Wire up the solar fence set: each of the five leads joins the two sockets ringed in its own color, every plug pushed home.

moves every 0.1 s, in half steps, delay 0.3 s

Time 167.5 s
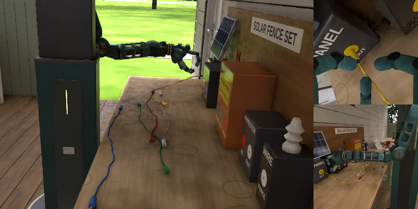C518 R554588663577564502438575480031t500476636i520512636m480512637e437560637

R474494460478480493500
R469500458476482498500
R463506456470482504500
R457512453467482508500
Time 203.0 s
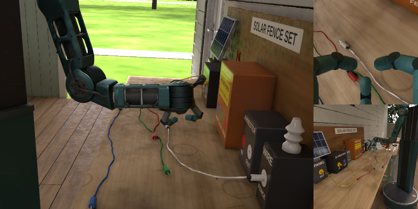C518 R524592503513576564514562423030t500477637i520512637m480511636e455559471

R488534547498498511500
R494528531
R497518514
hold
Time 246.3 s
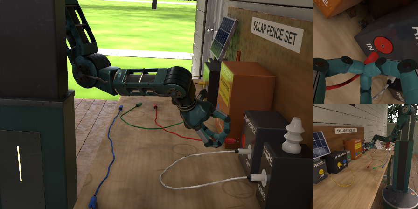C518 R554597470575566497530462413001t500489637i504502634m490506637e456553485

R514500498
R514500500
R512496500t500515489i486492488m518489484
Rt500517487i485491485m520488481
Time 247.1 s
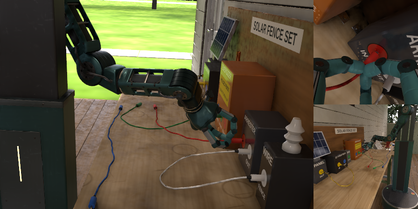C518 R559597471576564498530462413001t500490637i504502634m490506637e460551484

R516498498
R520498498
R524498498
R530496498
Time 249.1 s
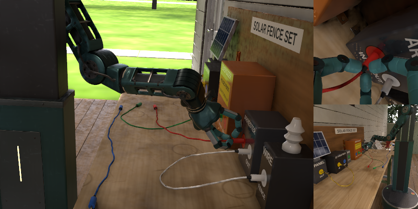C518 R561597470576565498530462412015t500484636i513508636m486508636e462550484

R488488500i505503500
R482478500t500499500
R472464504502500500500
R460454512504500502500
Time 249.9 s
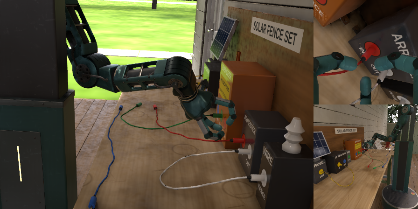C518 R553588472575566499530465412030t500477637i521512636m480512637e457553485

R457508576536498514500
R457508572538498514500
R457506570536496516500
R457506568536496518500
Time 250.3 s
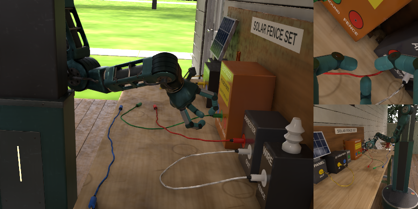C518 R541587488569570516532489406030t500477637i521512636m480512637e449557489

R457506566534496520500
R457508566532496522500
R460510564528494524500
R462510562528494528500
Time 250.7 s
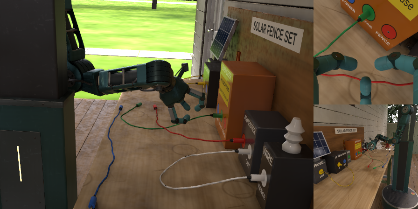C518 R532588503560572536533518408030t500477637i521512636m480512637e444559492

R462512560524494530500
R462514556520494532500
R462514554516494534500
R464516552514494536500
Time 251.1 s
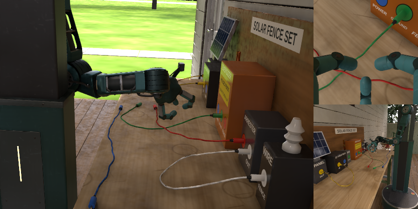C518 R523590517544573553531543415030t500477637i521512636m480512637e441560495

R466518552510492538500
R468516550504492538500
R470516544500494534500
R472514536496494530500
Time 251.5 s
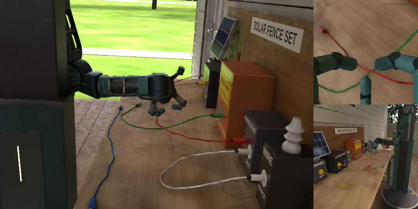C518 R514594529523575562521559422030t500477637i521512636m480512637e441560497

R478510528496494524500
R484506520496496518500
R492504510498498510500
R498502504500500504500
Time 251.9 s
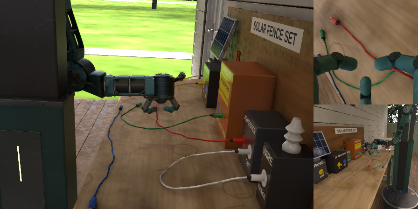C518 R507597538501579562510562422030t500477637i521512636m480512637e443560499

hold
hold
B501500500
B509500500
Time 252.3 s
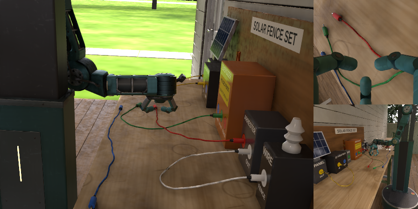C518 R506598540495579561507561421030t500477637i521512636m480512637e445559499

B524500501
B539500502
B550500503
B555500504
B553500504
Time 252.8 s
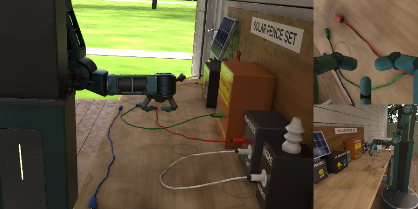C518 R506597543495579562507562422030t500477637i521512636m480512637e445559504

B543500503
B529500501
B513500501
hold
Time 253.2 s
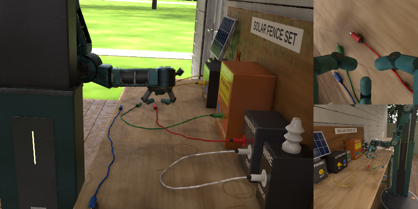C518 R506598567494579561508561421030t500477637i521512636m480512637e445559526

hold
hold
hold
hold
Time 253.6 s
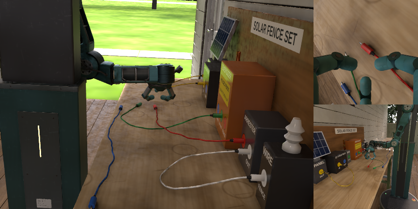C518 R506598575494579561508561421030t500477637i521512636m480512637e445559534

hold
hold
hold
R500512508
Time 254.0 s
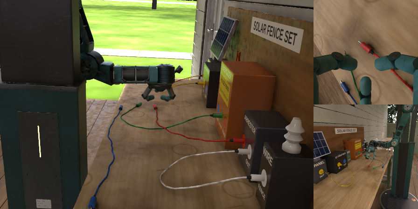C518 R506598574494579561508561421030t500477637i521512636m480512637e445559533

R502528518500498500500
R501540528500496500500
R499546532500496500500
R497544530
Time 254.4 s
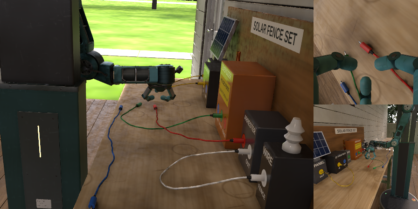C518 R506598575494579561508561422030t500477637i521512636m480512637e445559534

R497538526500498500500
R498528520
R498520512t500504500i498499500m503498500
R498514506t500506500i496498500m505497500
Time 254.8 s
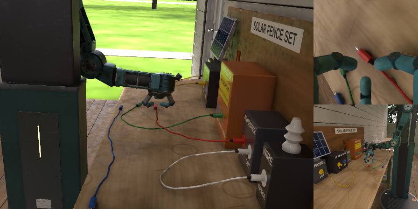C518 R506608581492579561510562422030t500477637i521512636m480512637e448559535

R498512502
R500510500t500504500i496498500m505497500
R500508500t500504500i496498500m505497500
R498508500i496498501m505497500
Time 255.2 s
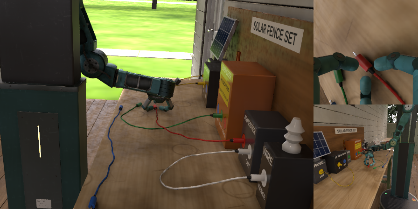C518 R506612584492579561510562422025t500480637i519511636m482510637e449558536

R498508500t500504500i496498501m505497500
Rt500504500i496498500m505497500
Rt500500499i496497500m501500500
Rt500503497i496498497m505497496
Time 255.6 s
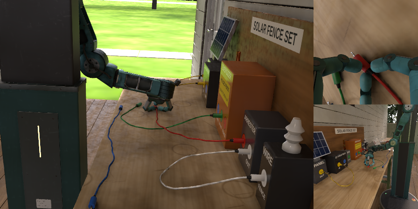C518 R506613584493579561511561422014t500485637i515508636m488507637e449558536

Ri495497496
Rt500504499
Rt500503500m505497496
R498502502i495497497m506496496
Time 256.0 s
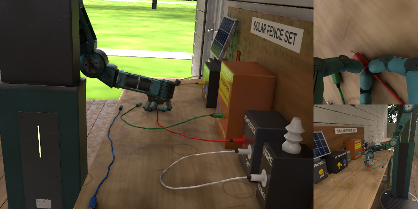C518 R506614584493579561511562422009t500487636i512507637m490506637e449558536

R498500502i494497496m507496495
R498490502t500503499i493496495m508495494
R498480502
R498470500t500503499i492496494m509495493
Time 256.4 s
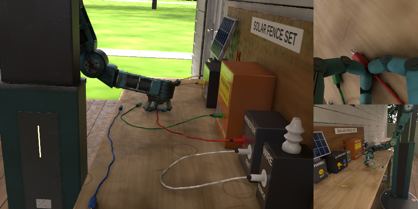C518 R506614584492579561511561422007t500489635i511507636m490505637e449558536

R498464500t500504498i491495494m509495493
R500462500t500504498i491495493m510494492
R500466500t500504498i490494493m511494492
R500480500t500504498i489494492m512493491
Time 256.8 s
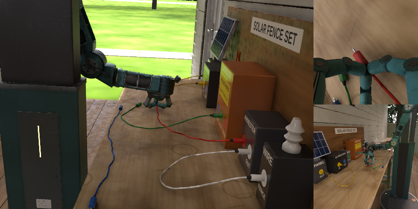C518 R505609584492579561510561422004t500492633i511506636m492505636e448559536

Rt500504498i488493491m512493490
Rt500505497m513492489
Ri487492490m514492489
R502500500t500506497i486492489m515492488
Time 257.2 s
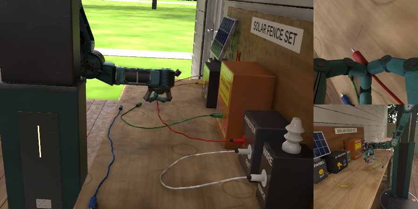C518 R505603584492579561510561422002t500493633i510506636m492505637e446559536

R508498494502506498500t500506496i486492488m515491487
R514494488504512496500t500507496i485491487m516491486
R520492482504520492500
R524490478506526490500
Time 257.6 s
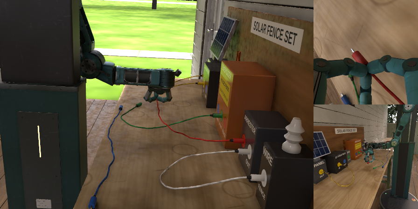C518 R506603584492579561510562422002t500494633i510506637m492505637e446559536

R531488473506532488500t500507495m517490485
R535488469506534488500
R537488465506536488500
R537488463504536490500
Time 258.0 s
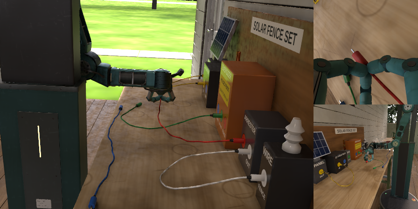C518 R511601580507576564501564424002t500494633i510506637m492505637e443560535

R537486459504536490500
R537486457504536490500
R535488455502538494500
R533488455502538496500
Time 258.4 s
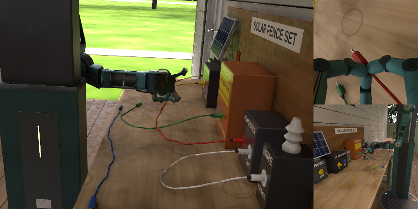C518 R519599572529573562487568427001t500494633i510506637m492505637e436562534

R531488453502538498500
R529488451502538500500i484491486
R525490451502538502500
R521492450502538502500
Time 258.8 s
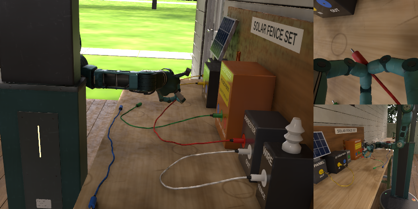C518 R527596562548570554471570435001t500494633i510506637m492505637e431562534

R517492448504538502500
R513494448504536504500
R509498446504536502500
R507502444506538502500
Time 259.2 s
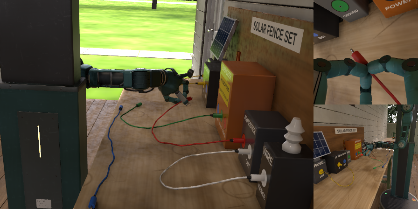C518 R533594551560569540453571447001t500494633i510506637m492505637e427563535

R505502438508538500500
R503502432506536500500
R502504424506536502500
R504502418506538506500
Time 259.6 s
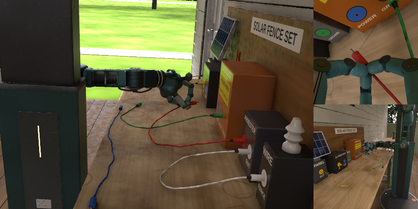C518 R535593539567569526440572465001t500494633i510506637m492505637e422563536

R504500412506536508500
R506498408504534510500
R516502416504530510500
R527508433502524510500t500508494i483490484m519489482
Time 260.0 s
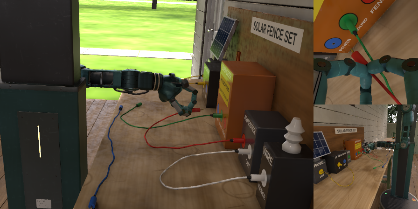C518 R536594522570570511431571486001t500494633i510506637m492505637e421563536

R535514461500514506500t500510493i481489482m521488480
R532514483t500508495i483490484m519489483
R520508496i483490485m518489484
R506502500t500507496i484491486m518490485
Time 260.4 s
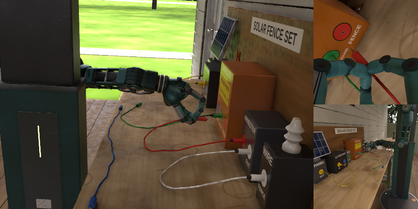C518 R540595506566575499425566501001t500495633i510506637m492505637e427563534

hold
hold
hold
R510500500
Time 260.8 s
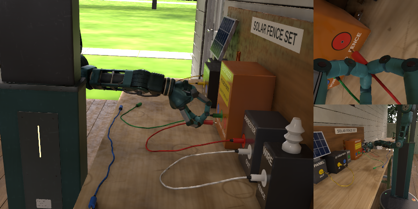C518 R543597504566575498425566502001t500495633i509505637m492505638e431562532

R518502500500498498500
R522502500500496496500
R520502500500494494500
R518500498
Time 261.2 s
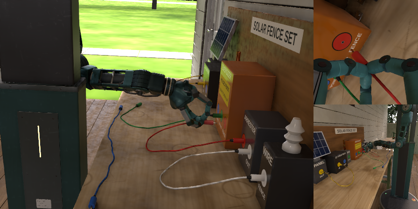C518 R544596505566575498425566502001t500495633i509505637m492505638e432562532

R514500498
R514498500
R514500500
R516500500
